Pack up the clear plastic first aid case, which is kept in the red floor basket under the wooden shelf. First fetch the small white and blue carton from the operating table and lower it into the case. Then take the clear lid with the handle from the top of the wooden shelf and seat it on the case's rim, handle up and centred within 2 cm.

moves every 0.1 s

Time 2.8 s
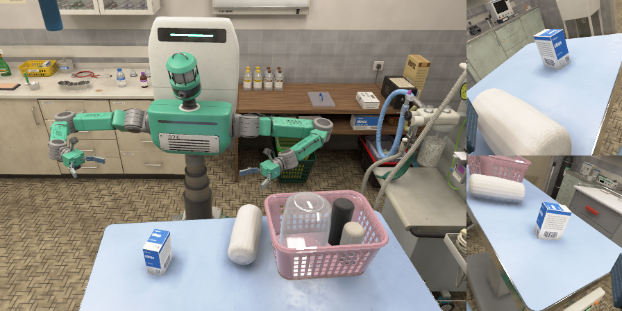C532 R354703547583507445446492416116e285708657 L517714541421507439440510579116e610711642

R500498501 L500499501
B500496495
B500488482
L499498501 B499475464
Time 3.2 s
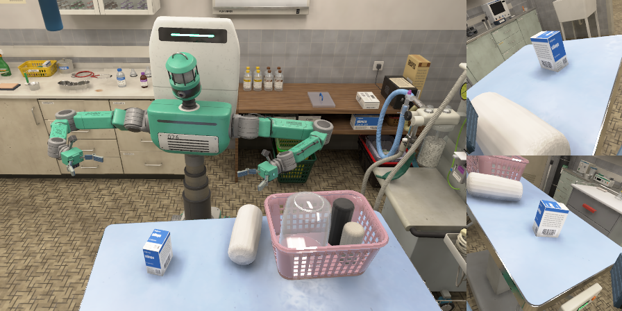C532 R350703550582508443443492418116e283708661 L512715538419507442442509581116e608710638

B498464448
B498456438
B498454434
B498456435
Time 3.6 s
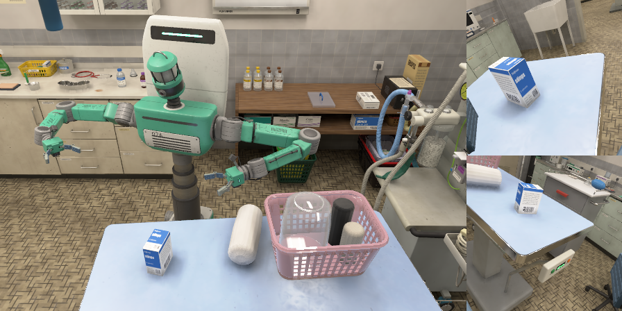C532 R313704573570507429429493430116e272709691 L471714533410507457458510590116e588709614

B498462442
B498471455
B499483472
hold
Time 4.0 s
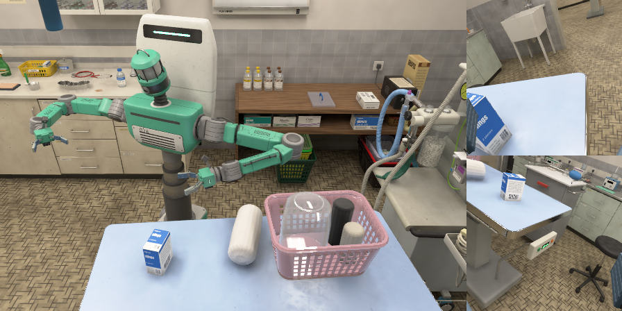C532 R294704591562506421422493438116e266708716 L447713533406508467468510594116e569711599

hold
R507497498
hold
hold
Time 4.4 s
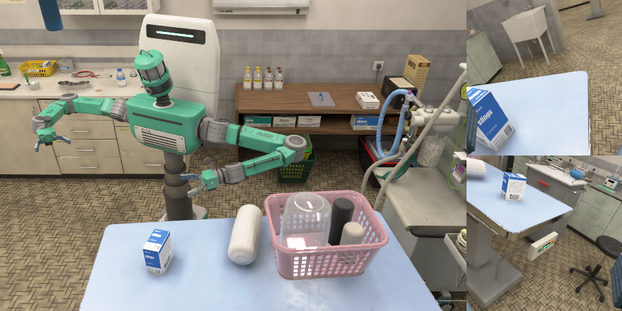C532 R298703589562507422422492438116e266708716 L450714532406507467468509594116e570711599

hold
hold
hold
hold
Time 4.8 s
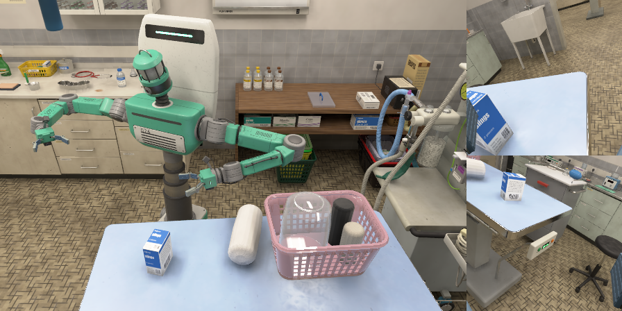C532 R296703590562507422422492438116e266708717 L448714532406507467468510594116e569710598

hold
L500499491501502497500
L498498480501505493500
L495498468502508489500
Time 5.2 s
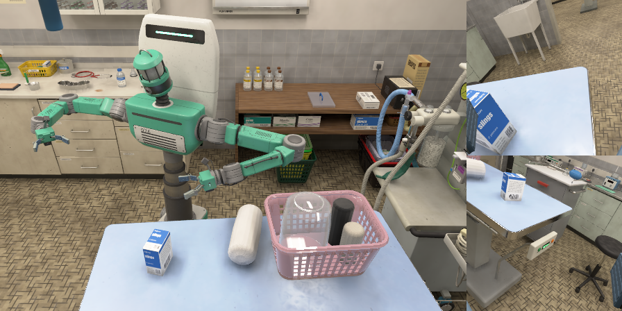C532 R296703590562507422422492438116e266708717 L448714527405514472473511596116e568708594

L495498461502510486500
L495498457503510485500
L495498456503510484500
L494498456503510484500
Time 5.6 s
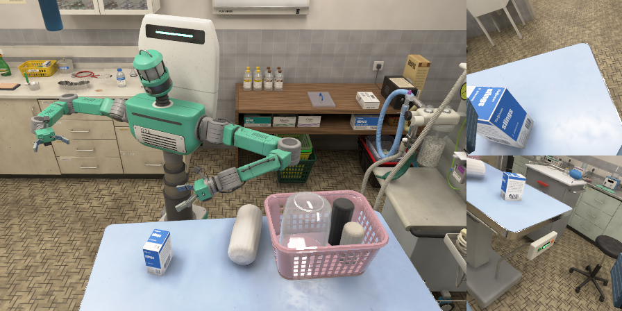C532 R297703590562507422422492438116e266708717 L445714509407535487491511599116e560700575

L494498456502511485500
L494498456502511485500
L494498457503510484500
L495497457502510484500
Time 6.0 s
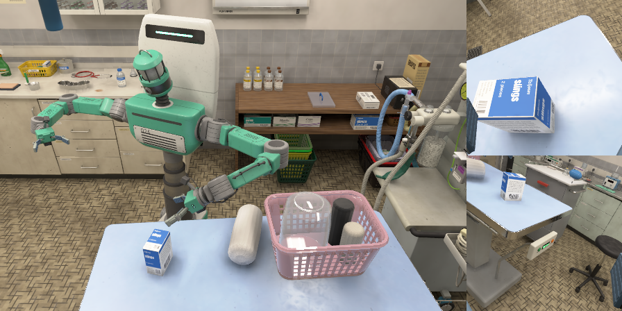C532 R297703590562507422422492438116e266708717 L442714490417555504509507599116e544692556

L495498457502510484500
L496499461502509486500
L496498468501507488500e447490471
L498498477501505491500
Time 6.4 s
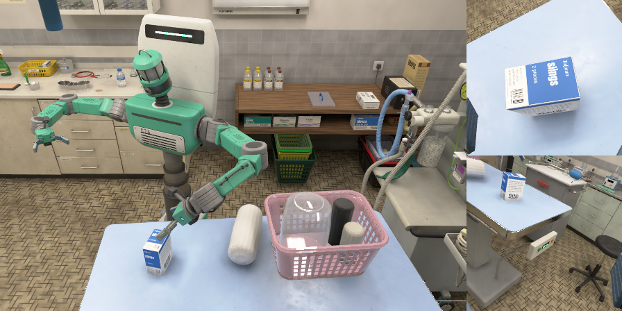C532 R296703590562507422422492438116e266708717 L440713475429569515522501597116e521684542

L499499485500503494500
L500500492500501497500
L501499498
hold
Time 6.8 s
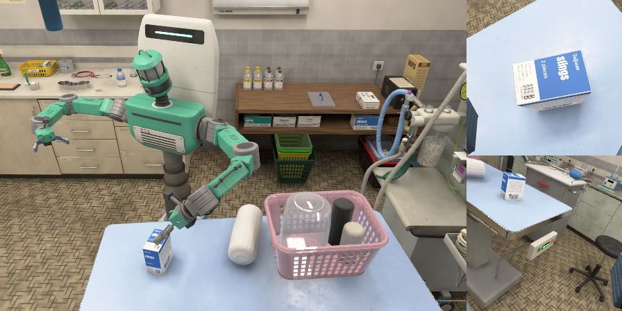C532 R296703590562507422422492438116e266709717 L440713471432572517524500597116e513683539

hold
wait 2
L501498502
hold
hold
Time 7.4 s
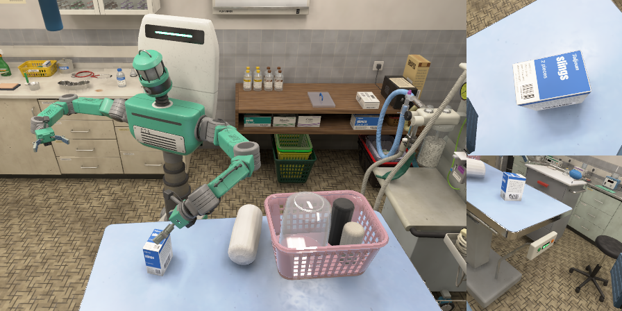C532 R296703590562507422422492438116e266709717 L440713472432572517524500597116e513683539

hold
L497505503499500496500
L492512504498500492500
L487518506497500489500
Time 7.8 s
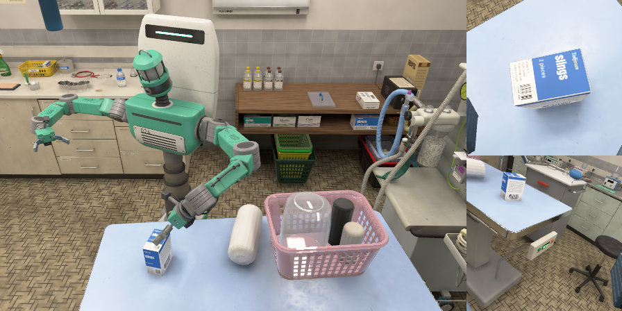C532 R297703590562507422422492438116e266709717 L438716472436575516524500597116e513682539

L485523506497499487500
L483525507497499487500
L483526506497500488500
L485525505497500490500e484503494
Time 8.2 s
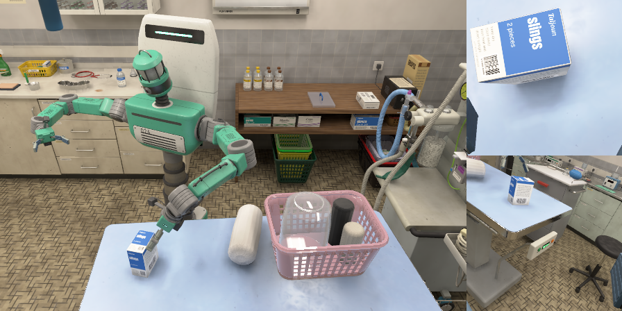C532 R296703590562507422422492438116e266709717 L431726475451586512523500597116e508680538

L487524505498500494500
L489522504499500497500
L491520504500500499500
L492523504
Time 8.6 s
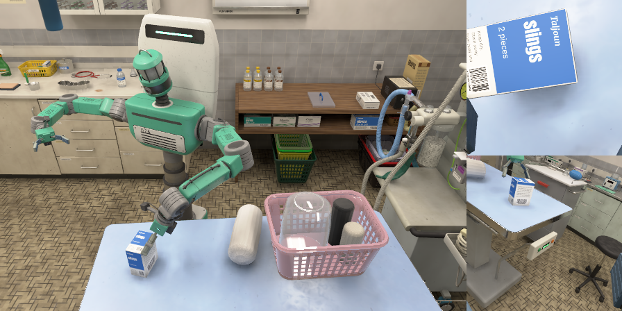C532 R297703590562507422422492438116e266708717 L426733476454589507522504597116e506682537

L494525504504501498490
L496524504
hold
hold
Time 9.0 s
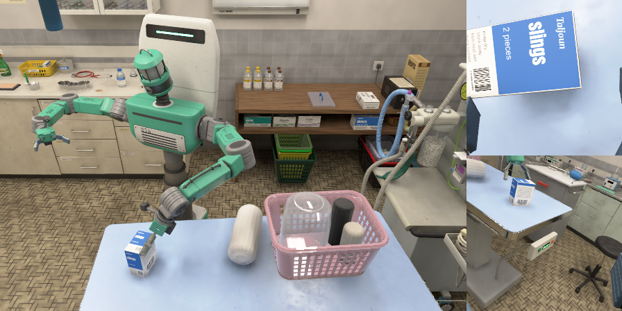C532 R297703591562507422422492438116e266708717 L425733475452587501520510597111e507682537

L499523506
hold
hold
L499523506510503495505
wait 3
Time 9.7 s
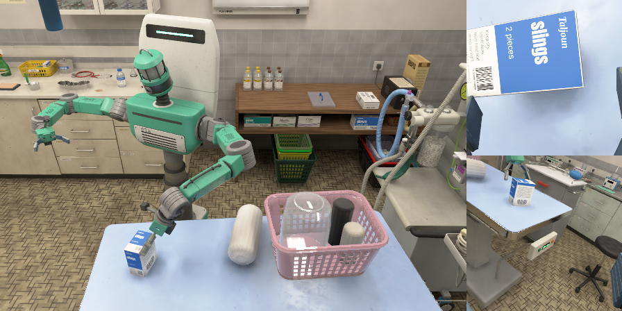C532 R297703591562507422422492438116e266708716 L425733475451587501520510597110e507682537

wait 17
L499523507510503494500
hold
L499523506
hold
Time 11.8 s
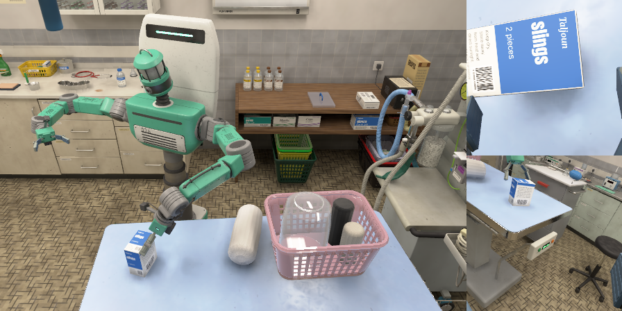C532 R297703591562507422422492438116e266708716 L425733475452588502520509597110e507682537

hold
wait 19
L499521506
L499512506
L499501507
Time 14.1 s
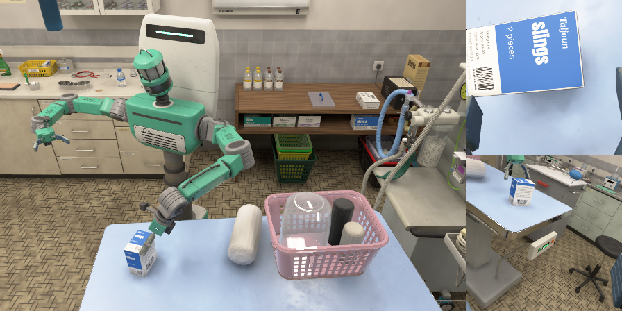C532 R297703590562507422422492438116e266708716 L425733475453588504521507598109e506681537

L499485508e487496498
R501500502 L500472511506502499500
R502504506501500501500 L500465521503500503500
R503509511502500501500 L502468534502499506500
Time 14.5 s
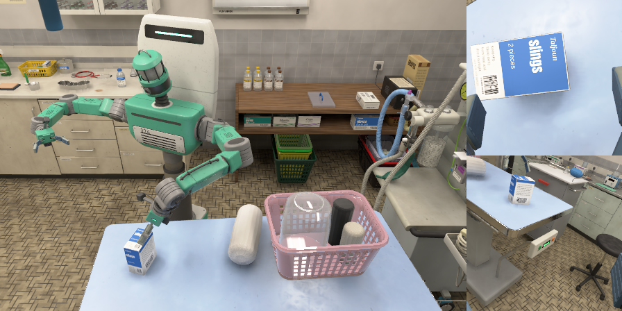C532 R296705591562508422422492438116e266709717 L424723482453588511523500597106e506678538

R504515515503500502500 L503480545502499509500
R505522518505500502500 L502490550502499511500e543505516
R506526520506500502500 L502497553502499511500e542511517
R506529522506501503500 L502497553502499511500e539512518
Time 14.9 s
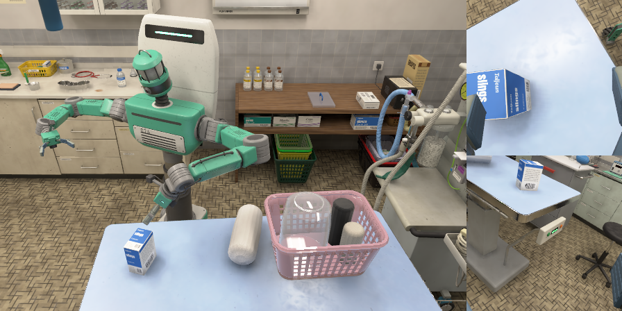C532 R298715598561515422422495438116e270715723 L424719502441580512521501598106e523678544

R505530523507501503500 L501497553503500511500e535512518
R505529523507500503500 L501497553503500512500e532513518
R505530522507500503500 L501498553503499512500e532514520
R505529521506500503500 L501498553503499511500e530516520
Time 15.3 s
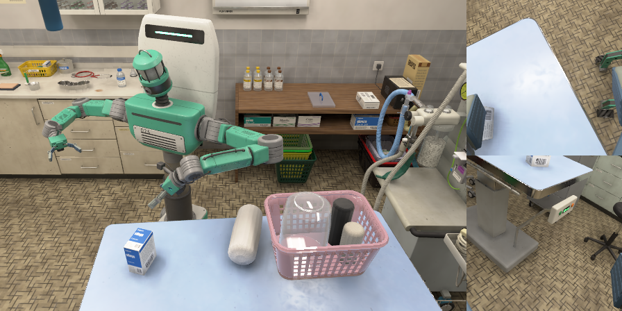C532 R300728607559525423421498438116e276721732 L424719523429569513519501598106e537683553

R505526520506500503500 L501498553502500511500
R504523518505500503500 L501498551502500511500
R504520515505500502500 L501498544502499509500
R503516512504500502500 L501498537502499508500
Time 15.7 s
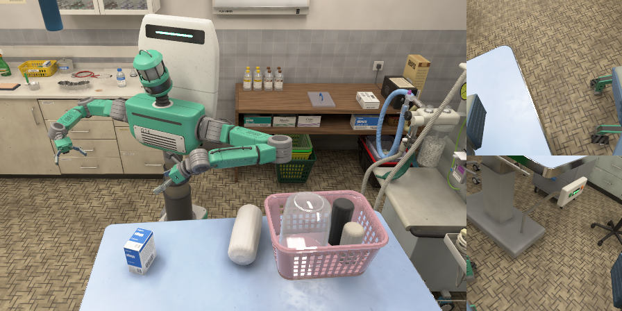C532 R301737614558532425421500438116e282723738 L425718543420559514518501598106e548688561

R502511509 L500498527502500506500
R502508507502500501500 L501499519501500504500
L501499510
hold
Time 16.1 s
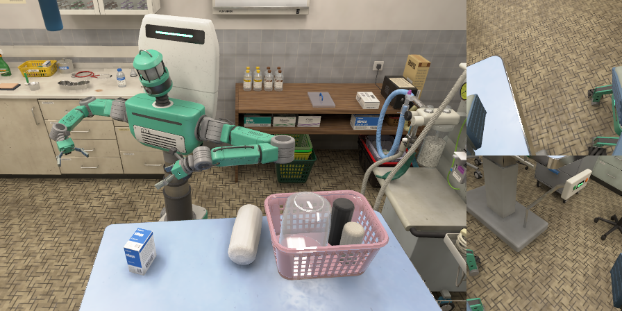C532 R302741617558534426421500438116e284723740 L425718550418555514517501599106e551691564

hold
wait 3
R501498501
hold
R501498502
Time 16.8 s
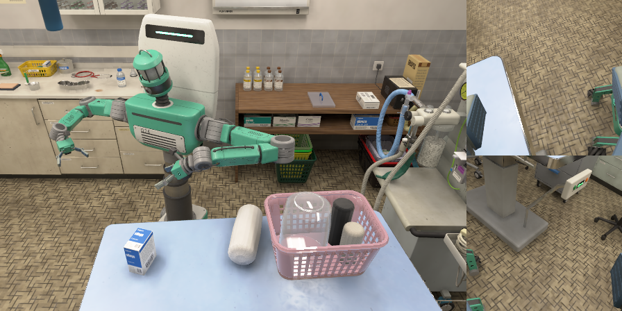C532 R302740616558534426421500438116e283723740 L425718550418555514517500598106e551691564

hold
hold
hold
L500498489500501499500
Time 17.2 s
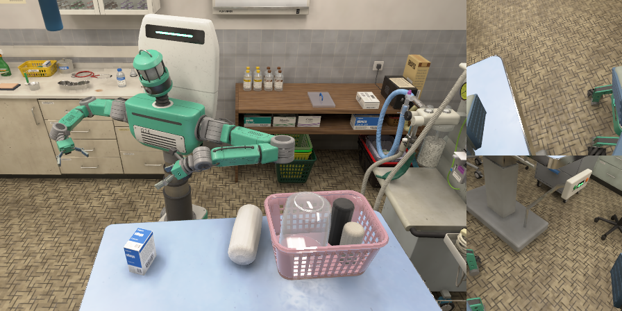C532 R302740617558534426421500438116e284723740 L425718549418555514517500598106e551691564

L500497475500502498503
L500497460499502497500
L500496451499502496504
L500495446499502496500e478494479
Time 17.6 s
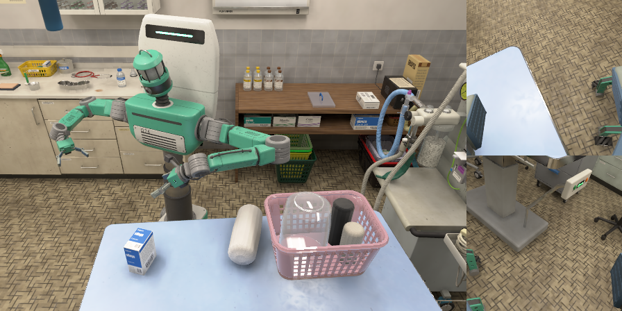C532 R302740617558534426421500438116e284723740 L424717532421559517521500598107e545688559

L500495445499502496506
L500496445499502496500
L500495445498502495500
L500495445498502495500
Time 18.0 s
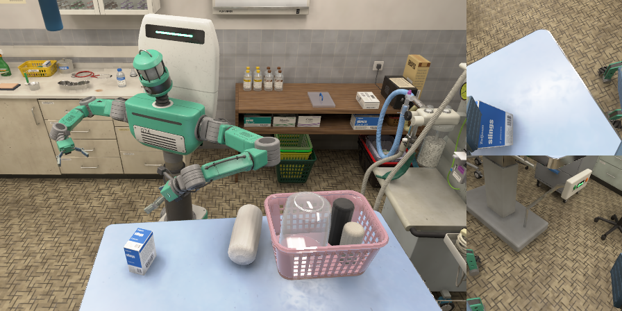C532 R302740617558534426421500438116e284723741 L424715508426564519524500597112e534684550

L500496445498502495503e463496477
L500496445499502495500
L500496446499502496500
L500495451498501496500
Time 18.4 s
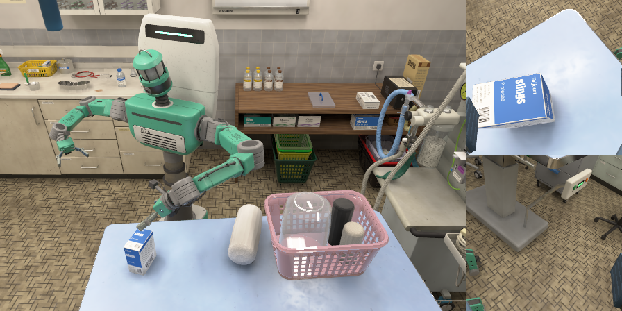C532 R302740617558534426421500438116e284723741 L423714485430569521528499596115e517682541

L500497459498501496500
R501498501 L500497470
L500498480499500498500
L501498490
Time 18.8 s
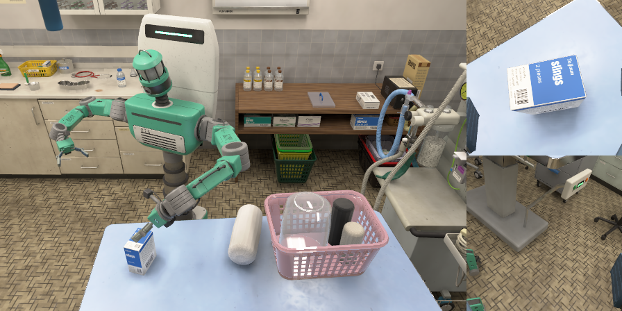C532 R302740617558534426421500438116e284723741 L423714474433571521529499596115e503682536

hold
hold
hold
L498505502499500497500
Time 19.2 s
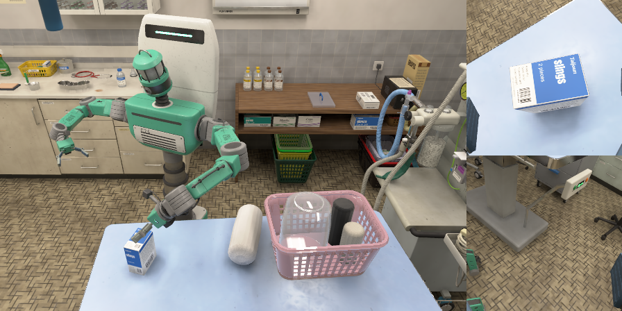C532 R302740617558534426421500438116e284723741 L423714473433572520529500596115e502681536

L493512503498500493500
L489518504496500489500e487499497
L487522504495499487500
L485525505496499487500
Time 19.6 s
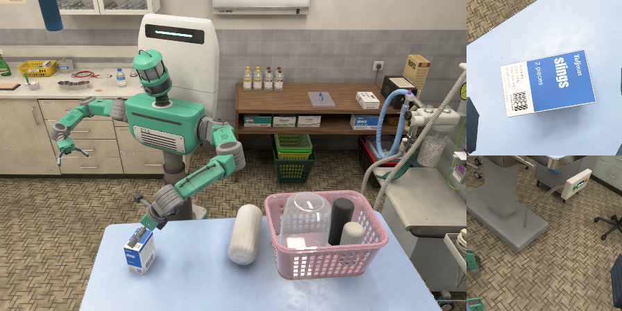C532 R302740617558534426421500438116e284723741 L418722475446582516528500596115e498681535

L485525505496499487500
L486525505497500490500
L488524504498500494500
L490522504
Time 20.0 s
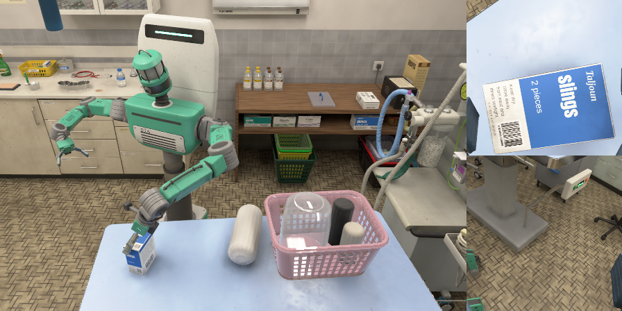C532 R301740617558534426421500438116e284723741 L411733476456589513528500596115e491680534

L491519503
L494515503e495511497
L495512503
L498507502
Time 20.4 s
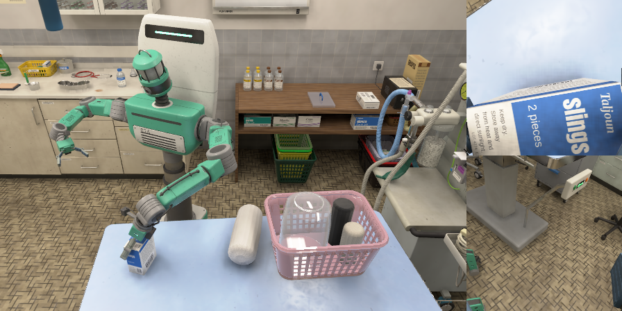C532 R302740617558534426421500438116e284723741 L408739477456589513528500596115e489683533

R501498500
hold
L501499501500500500490
hold
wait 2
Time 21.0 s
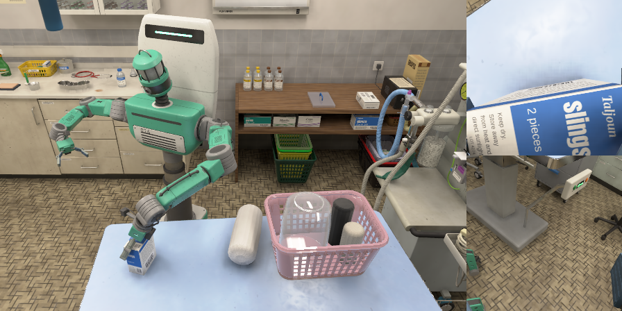C532 R301740617558534426421500438116e284723741 L408740477456589513528500596114e489684533

hold
hold
hold
hold
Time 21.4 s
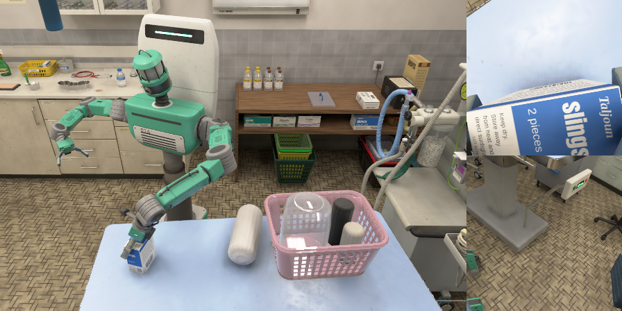C532 R301740617558534426421500438116e284723741 L408740477457589513528500596108e489684533

L501497500
L501488500
L501476501
L502463503
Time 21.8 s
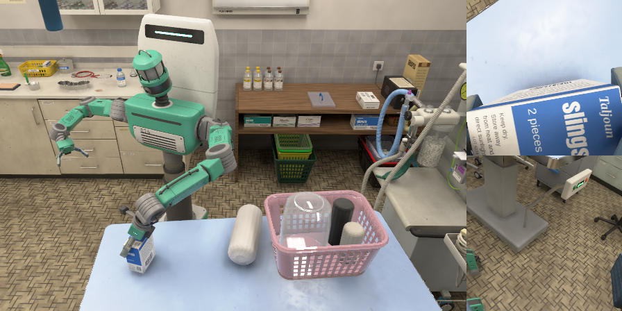C532 R301740616558534426421500438116e284723741 L408736477456589513528500596107e489682534

L503458508500500501500
L505461519500499504500e520484507
L509470533501498507500e537489508
L512482544502498509500e550496512
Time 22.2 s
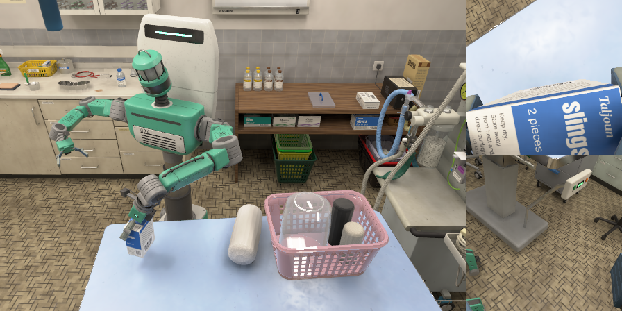C532 R301740617558534426421500438116e284723741 L409721485452587512526501596107e498675537

L513491549503498510500e551501514
L513497551503498510500e549506515
L513497552503499511500
L512497553503499511500
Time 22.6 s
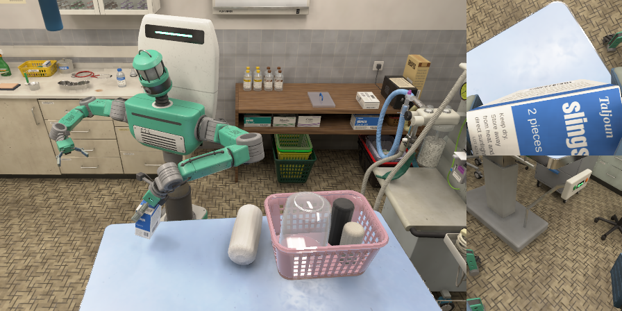C532 R301740617558534426421500438116e284723741 L414719505440579513523502597107e519676543

L512497553503498511500
L512498552503498511500e540515521
L513498552503498510500e537519521
L513498551503499510500
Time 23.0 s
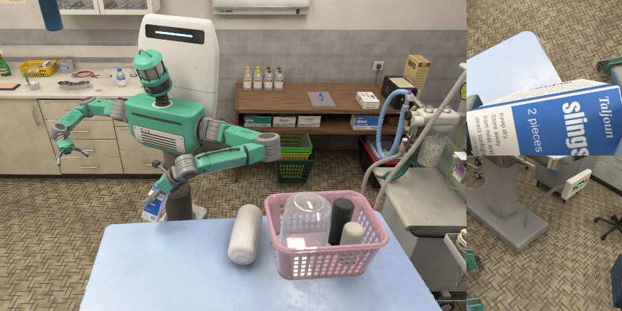C532 R301740617558534426421500438116e284723740 L419719526428568514520502598107e536681552

L512497550503499510500
L510498544503499509500
L509498537502499508500
L507498527501499506500
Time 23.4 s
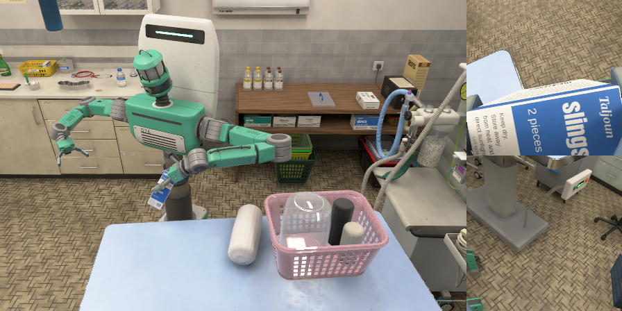C532 R302740617558534426421500438116e284723740 L423718545420558514518501598107e548687561

L505498519501499504500
L502499510
hold
hold
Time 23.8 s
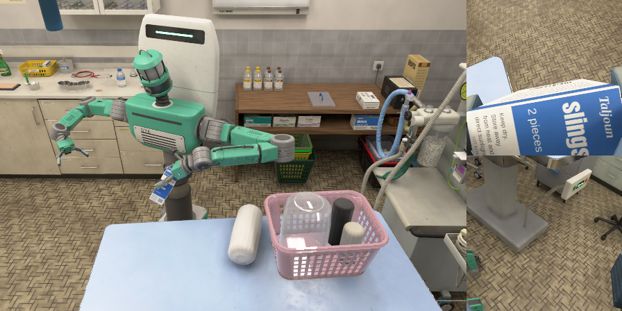C532 R302740617558534426421500438116e284723740 L424718550417555514517500599107e551689564

hold
hold
B498502504
B495506511
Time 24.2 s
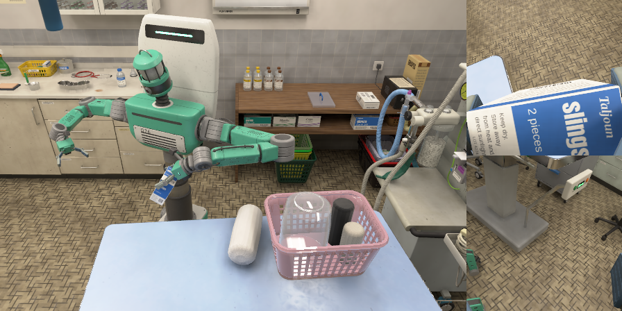C532 R302740616559534426422500438116e283723740 L425718550418555513516500599107e551689564

B491511519
B487517526
B482522534
B478526542
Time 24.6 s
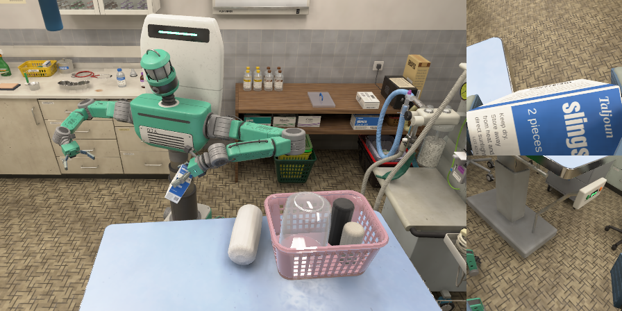C532 R315740609565534432427500431116e285723732 L443718553417555506508500600107e566690577

B475529549
B471533556
B468536562
B465539567
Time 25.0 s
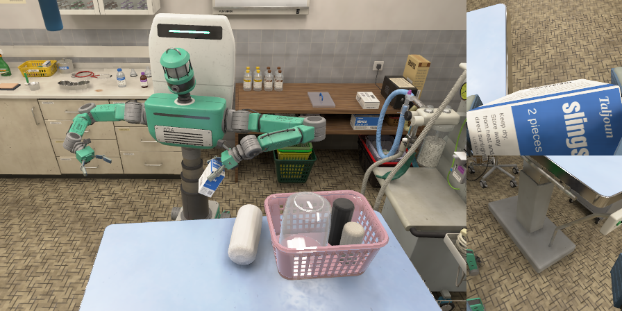C532 R342740599575534443440500420116e292723716 L478718565417555493491500600107e593690607

B462542572
B460544576
B458546581
L501498502 B456548583
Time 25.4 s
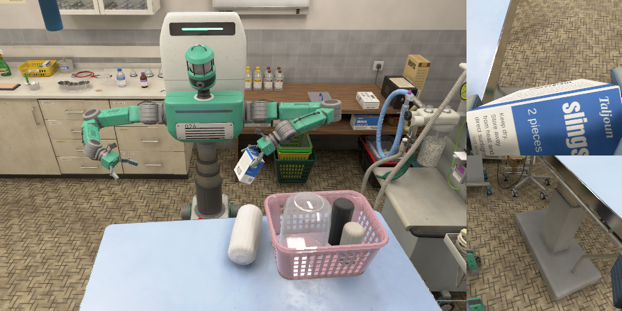C532 R380740592586534461459500409116e305723696 L520718589420555474469500595107e622690654

B455550586
B454550587
B453550588
B453550587
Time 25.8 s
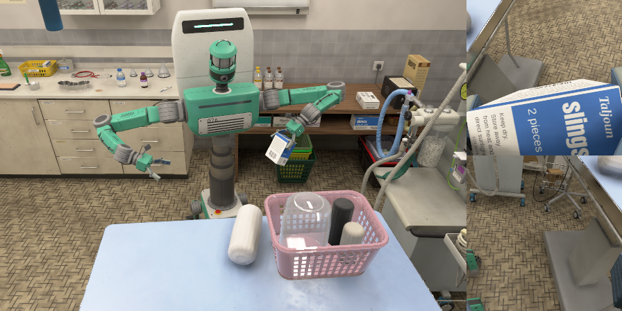C532 R424740595593534484483500401116e325723677 L560718627429555455447500585107e643689715

B454550587
B456549585
B457548582
B458546579
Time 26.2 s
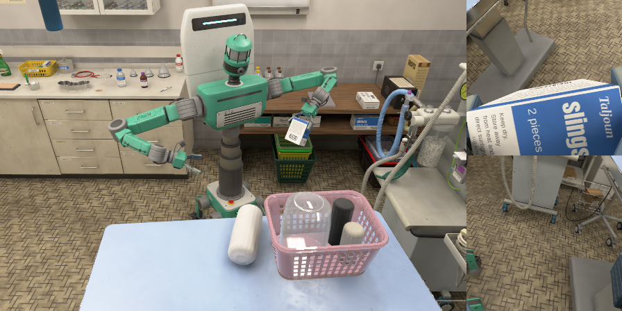C532 R465740608594534507507500400116e349723663 L589718673442554439428500569107e648689778

B460544576
B463541571
B466539566
B469535560
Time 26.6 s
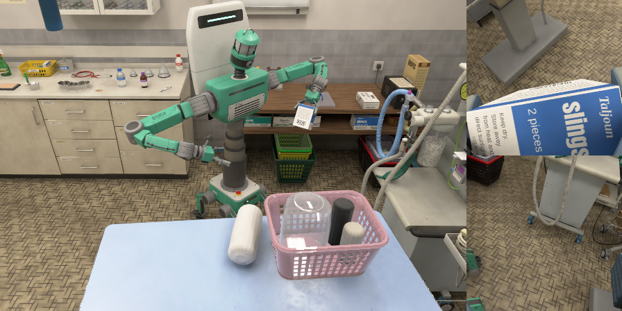C532 R495740627590534525527500404116e371723657 L603718715456554429415500553107e639689831

B472532554
B476528547
B480524540
B484519533
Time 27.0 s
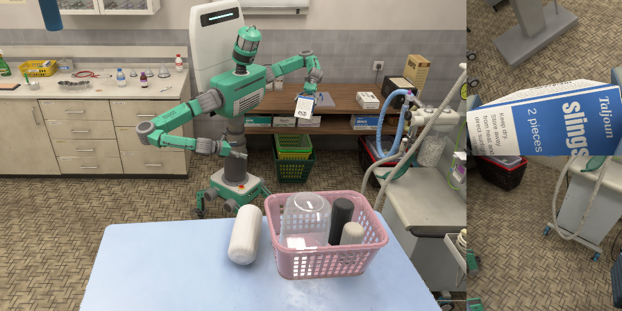C532 R512740642586534537539500408116e386723655 L608718743465554424409500542107e628689865

B488515525
B492510517
B496505508
hold
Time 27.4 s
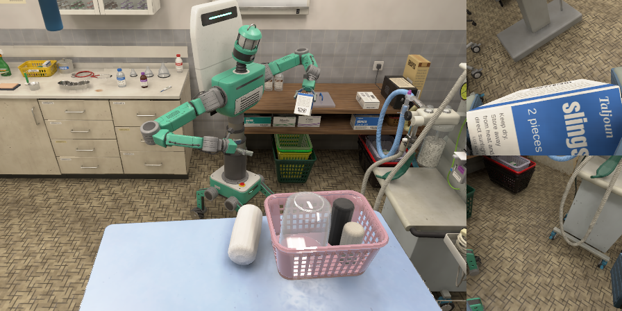C532 R517740647585534541543500410116e392723655 L609718752469554422407500538107e622689878

hold
hold
hold
hold
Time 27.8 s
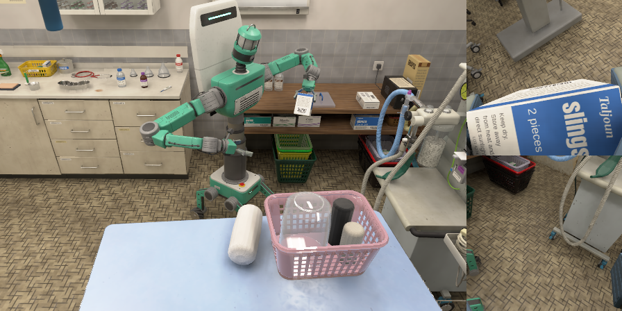C532 R517740646585534541543500410116e392723655 L609718751469555422407500538107e622689878

hold
hold
L507504496498496501500
L516510490496492502500
